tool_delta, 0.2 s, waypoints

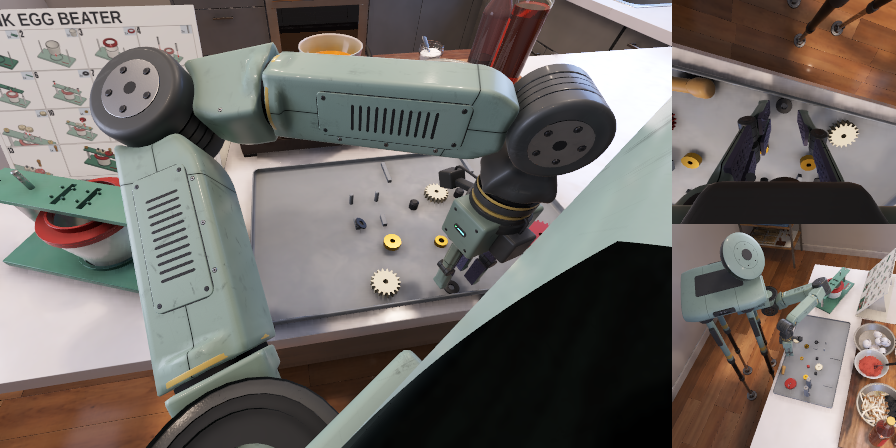R 177 379 222, 0 100 0, -91 0 -40, 35. Base. Head -40 50. Camera 422, 0 77 64, 100 0 0

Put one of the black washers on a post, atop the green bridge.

R500500517500500500500 B500500500
